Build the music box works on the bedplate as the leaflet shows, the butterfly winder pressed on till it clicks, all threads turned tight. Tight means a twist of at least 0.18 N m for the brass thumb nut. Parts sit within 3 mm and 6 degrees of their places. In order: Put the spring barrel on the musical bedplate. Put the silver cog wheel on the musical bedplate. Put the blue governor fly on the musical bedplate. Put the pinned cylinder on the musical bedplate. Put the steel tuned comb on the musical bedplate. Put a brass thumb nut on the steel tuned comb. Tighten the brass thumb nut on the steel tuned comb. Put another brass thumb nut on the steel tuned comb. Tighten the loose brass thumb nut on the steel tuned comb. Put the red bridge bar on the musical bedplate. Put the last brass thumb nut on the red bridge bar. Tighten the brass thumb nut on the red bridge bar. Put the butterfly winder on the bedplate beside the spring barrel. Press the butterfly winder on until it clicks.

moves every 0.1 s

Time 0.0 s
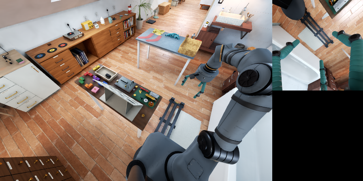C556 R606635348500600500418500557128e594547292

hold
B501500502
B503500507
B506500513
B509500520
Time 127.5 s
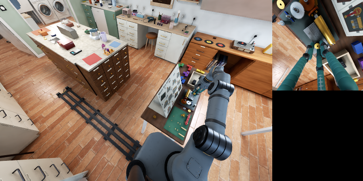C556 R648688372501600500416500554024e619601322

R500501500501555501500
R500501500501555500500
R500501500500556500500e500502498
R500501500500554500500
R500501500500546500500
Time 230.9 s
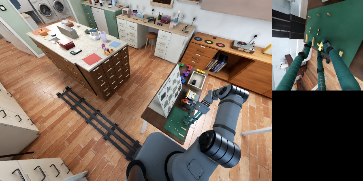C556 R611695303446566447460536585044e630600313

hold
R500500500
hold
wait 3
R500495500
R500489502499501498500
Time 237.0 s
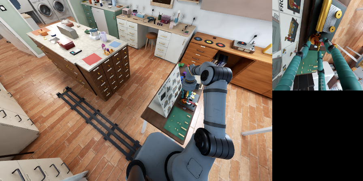C556 R618679355523596483589486543053e594573321

R505498497512500517500
R506498496512500516500
R506498496509500512477
hold
R499500501501500502500
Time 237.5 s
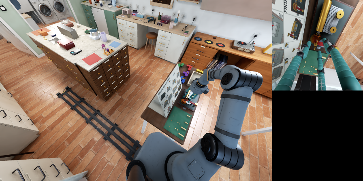C556 R621678354501600500591499543047e606568310

hold
hold
hold
R501500500500500500470
hold
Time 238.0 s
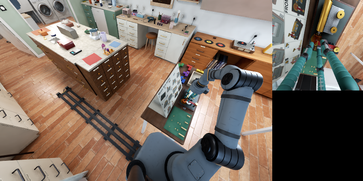C556 R621678354500600500591500542030e607568309

hold
hold
hold
hold
hold
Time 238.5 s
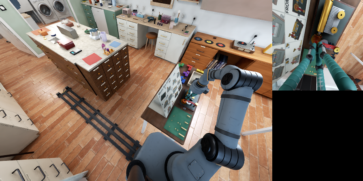C556 R621678354500600500591500542010e607568309

R501500499
hold
hold
R501503499
R501505499500500500500
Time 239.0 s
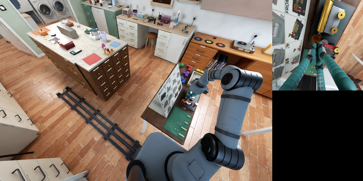C556 R621678354500600500591500542009e607568309

R501507499
R501509499
R501512499
R501513499
hold
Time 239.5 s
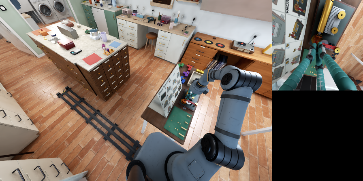C555 R621679355500600501590500543009e608569311

hold
R501509499
R501505499
R501502499
R501499499
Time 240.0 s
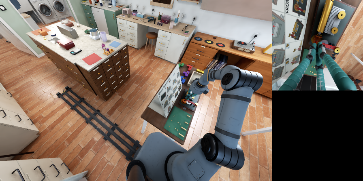C556 R621678354500600500590500543009e607568309

R501498499
hold
hold
R501497499
R501496499
hold
hold
R501495499
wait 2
R500499499500500500500
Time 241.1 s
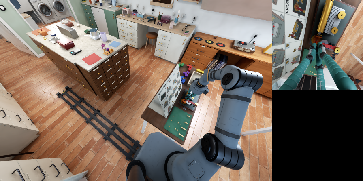C556 R620679353500600500590500543009e607568309

hold
hold
hold
R500500500
hold
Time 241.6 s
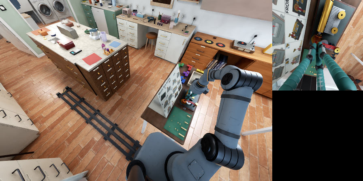C556 R621679354500600500590500543009e607568309

hold
hold
R500500500500500500513
hold
hold
hold
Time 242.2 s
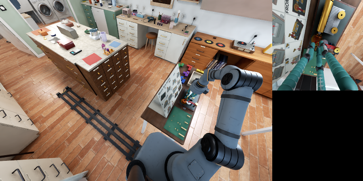C556 R621679354500600500590500543022e607568309

hold
hold
R500498500
R500492499
R501485499500500500510
R501481499
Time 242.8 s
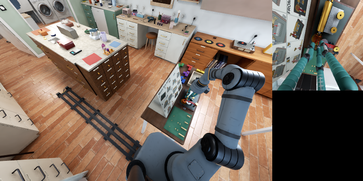C556 R621675354500600500591500543023e607566308

R501479499499500500521
R501478499
R501478498500500500519
R502478495
R504478492500500500513
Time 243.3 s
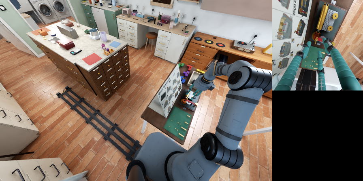C556 R621664352500600500590500543055e605560304

R505479489
R506481487
R508482484
R509483483
R508486485
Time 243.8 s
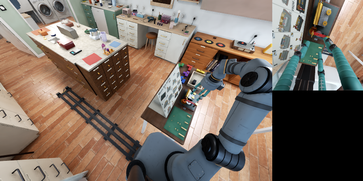C556 R625653345500600500591500543060e606554295

R506490490
R504495494
R501498497
R500499498
hold
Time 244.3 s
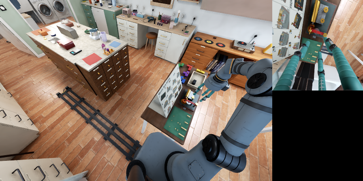C556 R627650342500600500591500542060e607552292

R500500500
hold
hold
hold
hold
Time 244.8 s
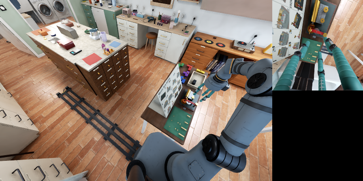C556 R627650342500600500591500543060e607552292

hold
hold
hold
hold
hold
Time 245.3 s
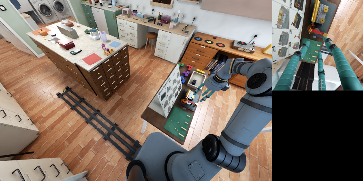C556 R627650342500600500591500543060e607552292

done
